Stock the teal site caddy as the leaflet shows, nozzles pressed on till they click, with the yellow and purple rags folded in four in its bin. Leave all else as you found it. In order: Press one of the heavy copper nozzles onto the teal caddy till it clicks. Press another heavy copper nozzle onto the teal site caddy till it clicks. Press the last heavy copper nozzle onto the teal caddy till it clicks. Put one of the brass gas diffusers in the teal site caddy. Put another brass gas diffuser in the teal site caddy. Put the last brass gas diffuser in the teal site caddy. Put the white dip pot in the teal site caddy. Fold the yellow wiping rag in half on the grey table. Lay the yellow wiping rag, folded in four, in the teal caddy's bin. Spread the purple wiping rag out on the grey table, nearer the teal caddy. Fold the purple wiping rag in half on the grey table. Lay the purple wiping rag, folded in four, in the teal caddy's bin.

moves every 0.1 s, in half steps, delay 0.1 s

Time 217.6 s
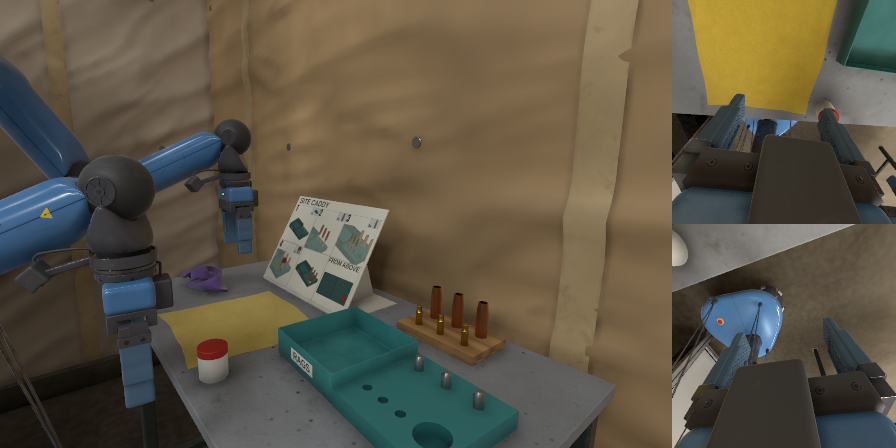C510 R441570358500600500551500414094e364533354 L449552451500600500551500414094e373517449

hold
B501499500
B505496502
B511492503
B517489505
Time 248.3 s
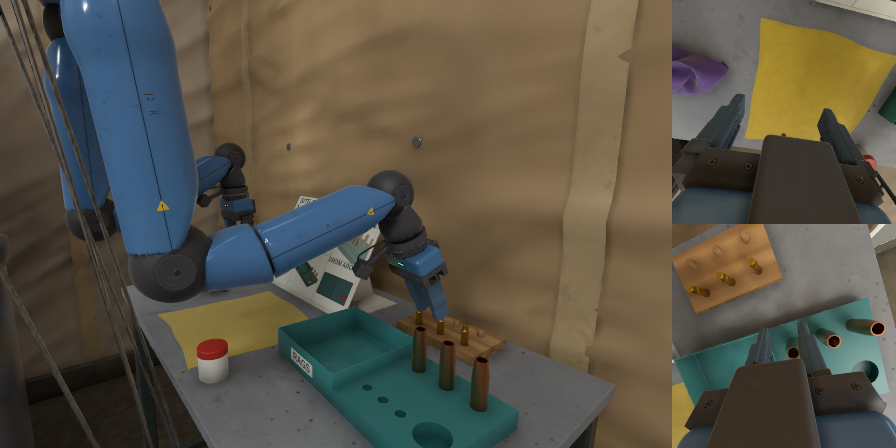C510 R550570412538591519546500411034e459533365 L441562490507600505561500421094e379534442

R564534559500496500500
R561534559500496500500
R559534556500494500500
R556532552
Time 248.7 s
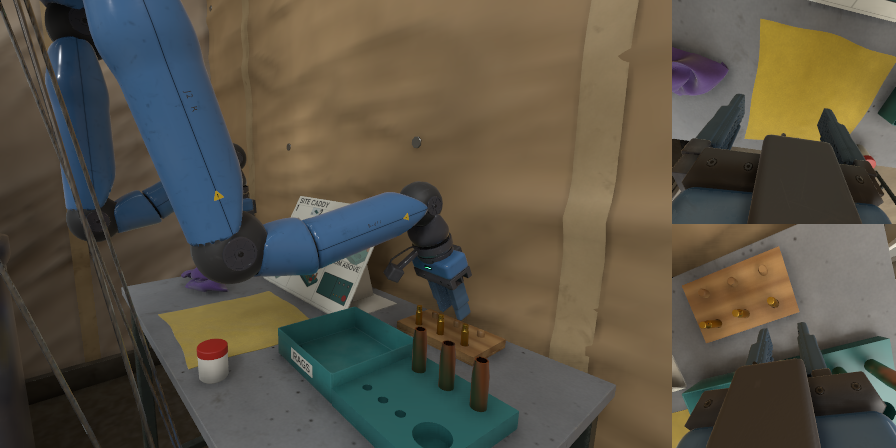C510 R564578425537591520549499413034e474529374 L442562490507600505561500421094e379534442

R543524542502496499500
R531518529
R515510516
hold
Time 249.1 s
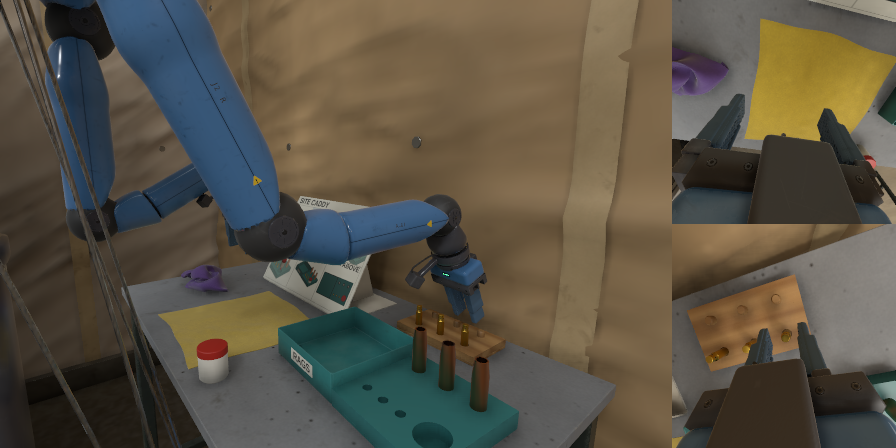C510 R572582432536591521551500414034e481525379 L442562490507600505561500421094e379534442

R499498498
hold
hold
hold
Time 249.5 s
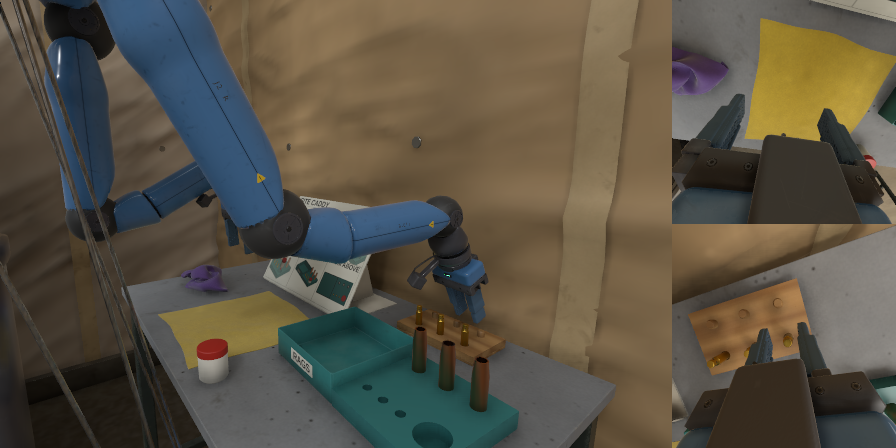C510 R572582432537591521551500414034e481525379 L441562490507600505561500421094e379534442

R500522500
R500542500
R499546498
R499538498
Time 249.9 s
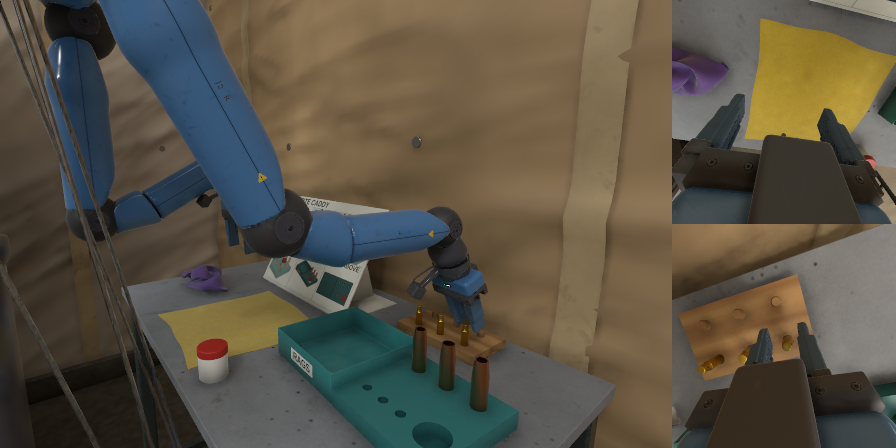C510 R572591432537591521551500414034e482525379 L442562490507600505561500421094e379534442

R499522498
R500506500
hold
R500498500500500500466
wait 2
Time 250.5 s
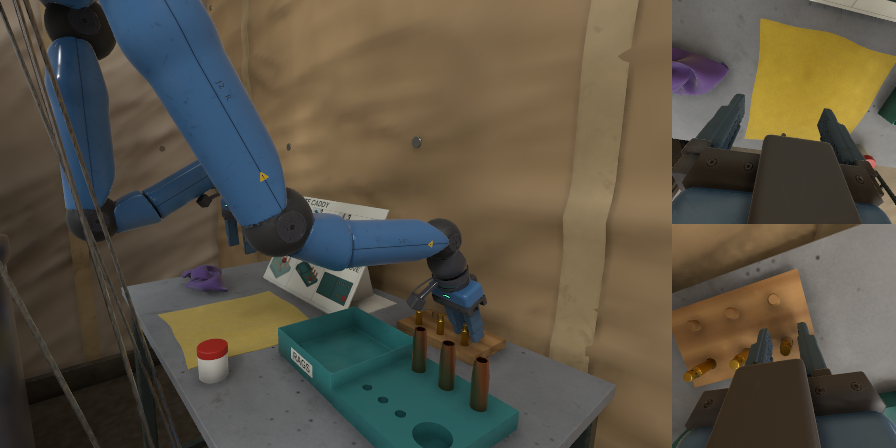C510 R572593432537591521551500414034e482524380 L441562490507600505561500421094e379534442

R500500500
hold
hold
hold
hold
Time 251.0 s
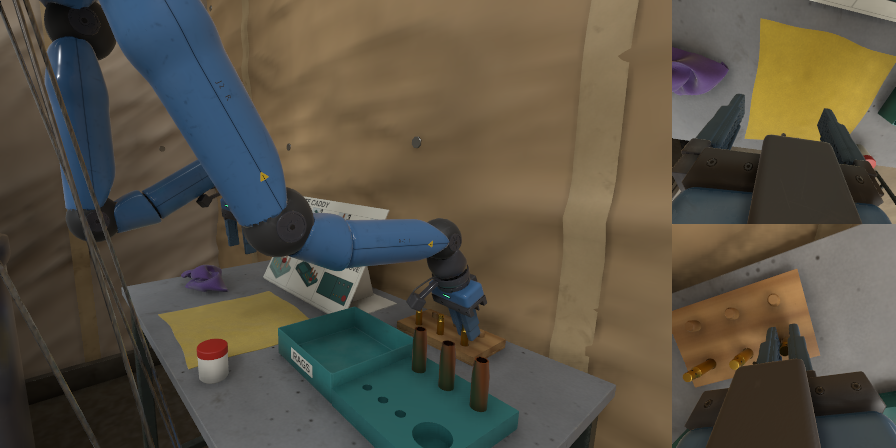C510 R572593432537591521551500414014e482524380 L441562490507600505561500421094e379534442

hold
hold
R499472498
R496446495
R481442472500504500500
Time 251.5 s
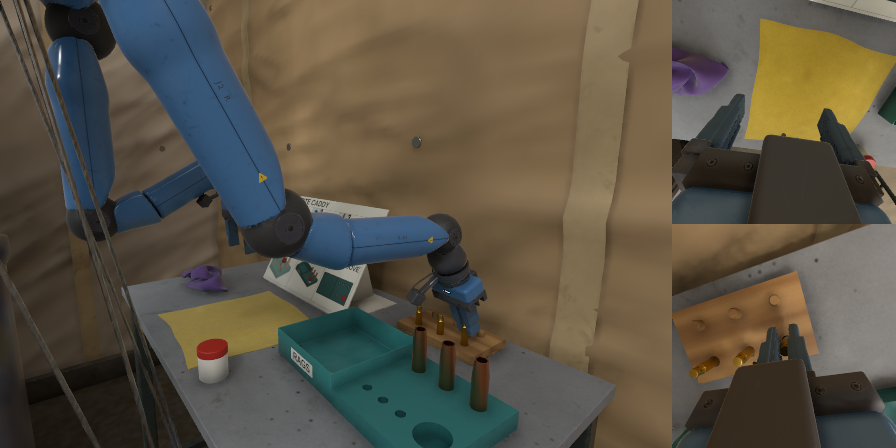C510 R571587432537591521551500414014e481525379 L442562490507600505561500421094e379534442

R461448447500508500500
R447460429500512500500
R443472420498514501500
R440478417498514501500
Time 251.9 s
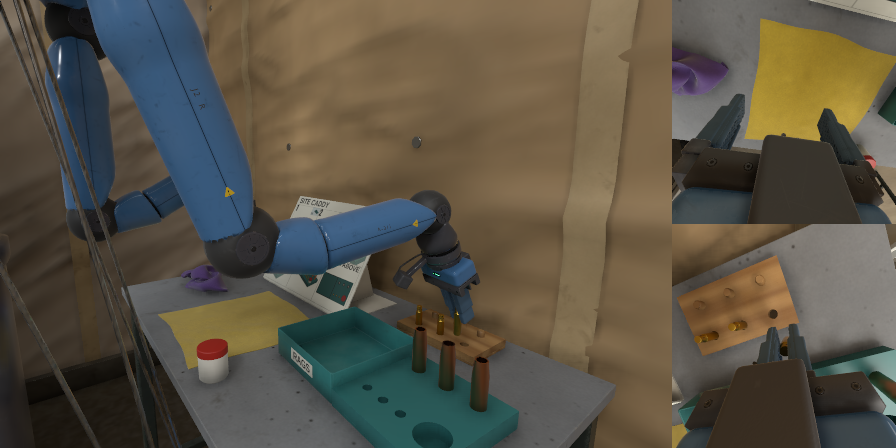C510 R561578417538591518543500410014e468531370 L441562490507600505561500421094e379534442

R440478417500514500500
R442480419500514500500
R442480419500514500500
R440478417498514501500
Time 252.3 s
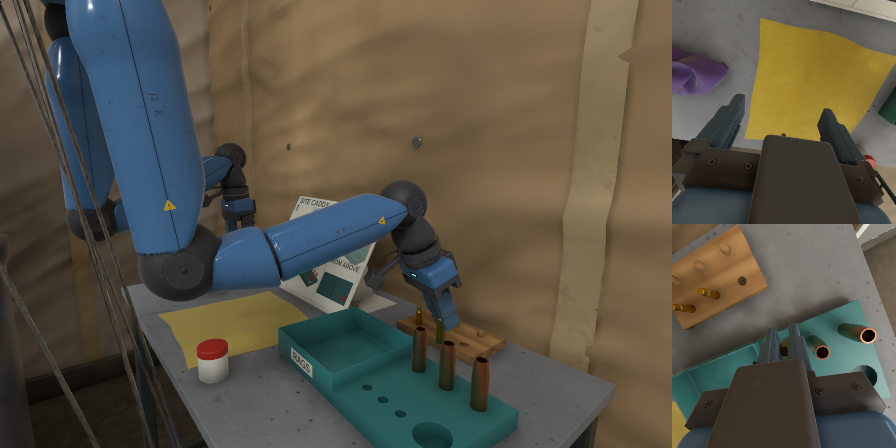C510 R548573400540590515534500406014e452534361 L442562490507600505561500421094e379534442

R439478416498514501500
R440480417500514500500
R441484422500514500500
R451504434498512501500
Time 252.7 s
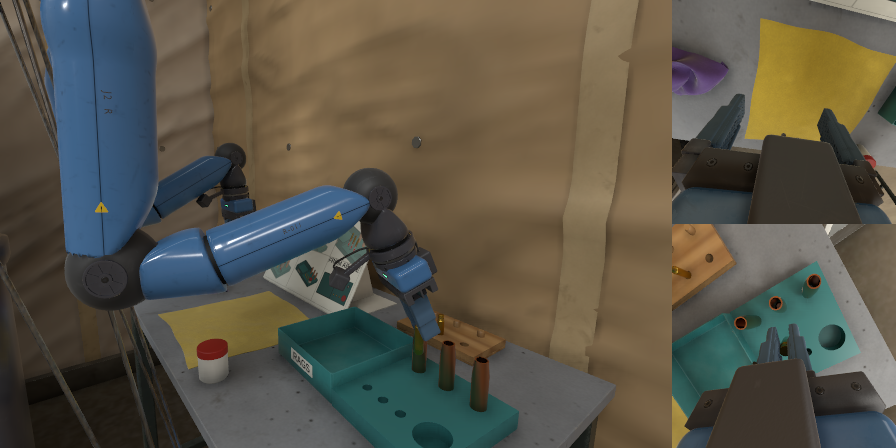C510 R534568382541591511524501403014e435533356 L441562490507600505561500421094e379534442

R465530452498510501500
R482552474
R495564491
R499560498
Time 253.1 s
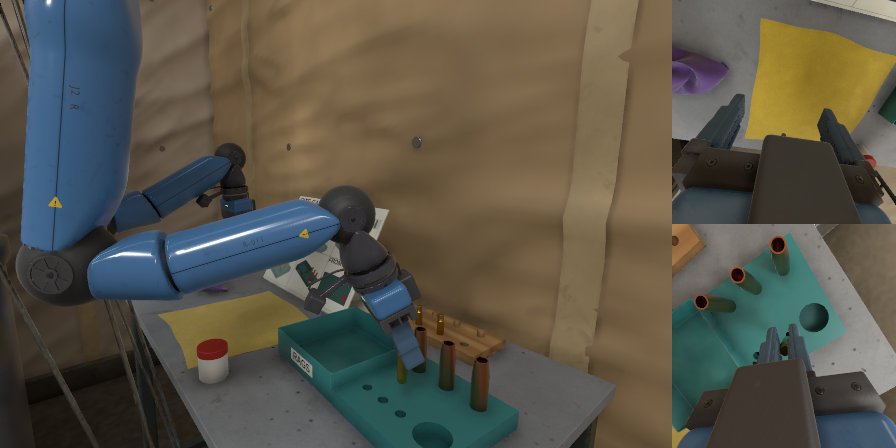C510 R530578375541591508520500402014e428532355 L441562490507600505561500421094e379534442

R500548500
R500526500
hold
hold
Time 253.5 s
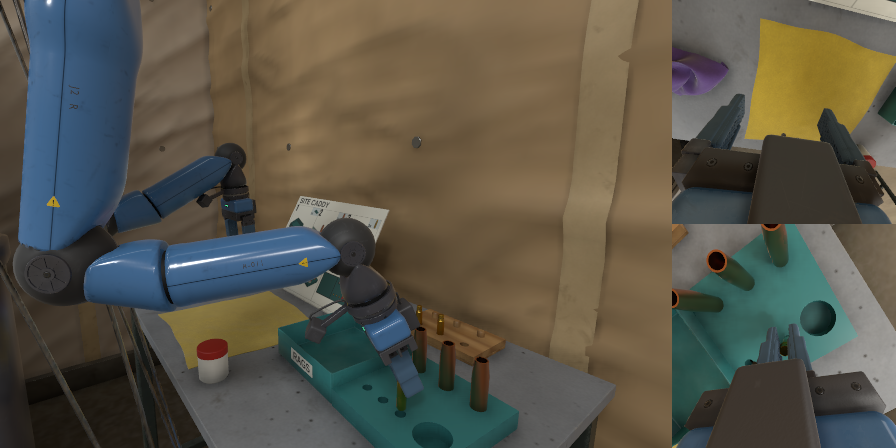C510 R530585375541591508520500402014e427532355 L442562490507600505561500421094e379534442

hold
R500500500
R500506500
R502516499
R502520499
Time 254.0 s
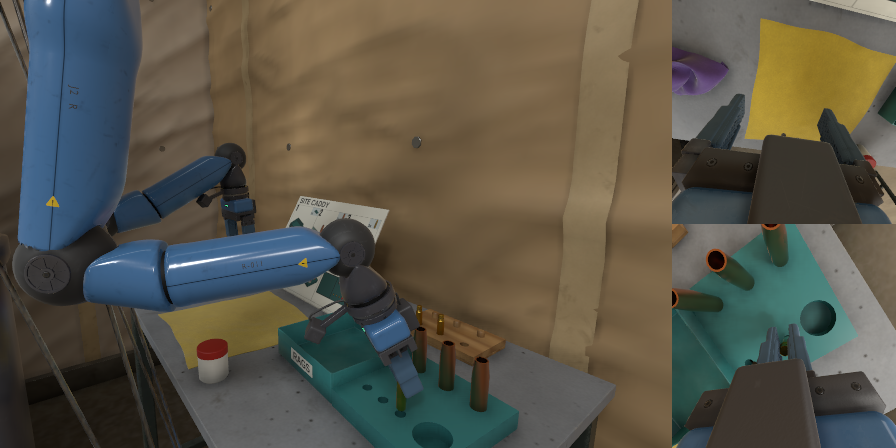C510 R530586375541591508520500402014e427532355 L441562490507600505561500421094e379534442

R499522498
R500524500
R500524500
R500516500
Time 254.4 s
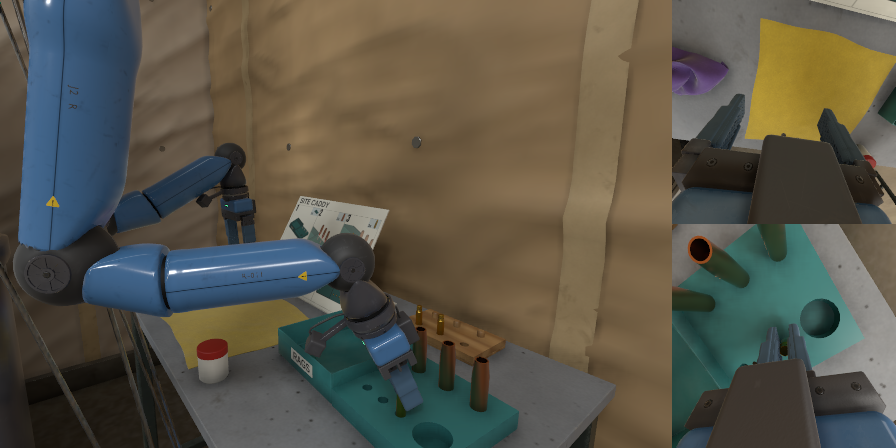C510 R530591375541591508520500402014e427532355 L441562490507600505561500421094e379534442

hold
hold
hold
R500500500500500500513
hold
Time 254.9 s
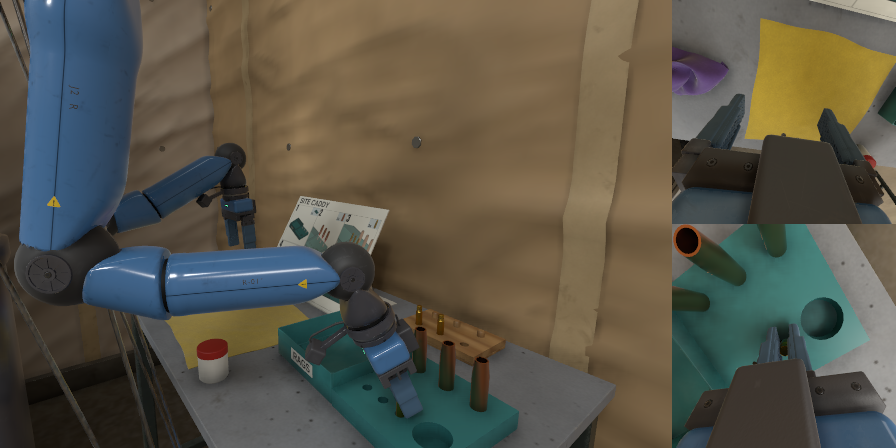C510 R530593375541591508520500402014e427532355 L441562490507600505561500421094e379534442

hold
hold
hold
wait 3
R500474500
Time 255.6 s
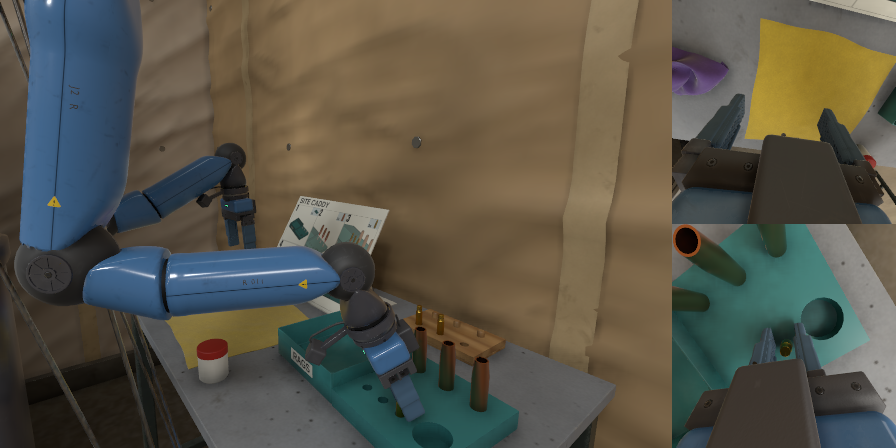C510 R530593375541591508520500402027e428532355 L441562490507600505561500421094e379534442

R501444502
R501424504
R505416513500500500507
R520438542500492500500
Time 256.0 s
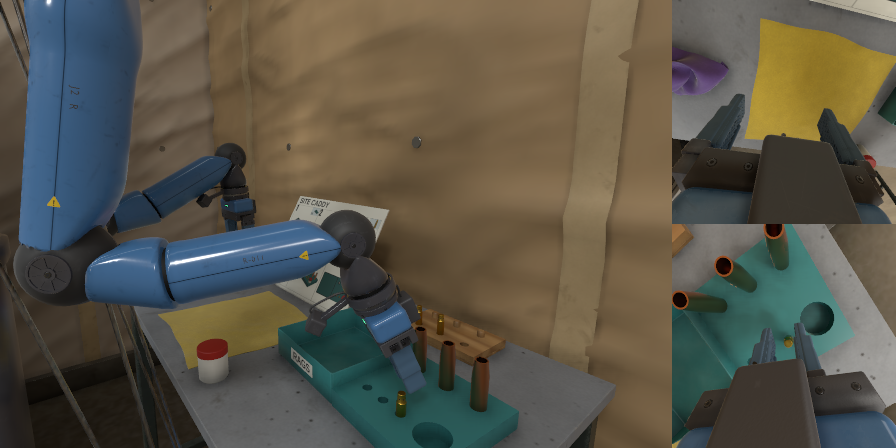C510 R530577376541591508520500402027e428532355 L441562490507600505561500421094e379534442

R534468573500486500500
R543490588500484500500
R544500592500482500500
R543502594500482500500
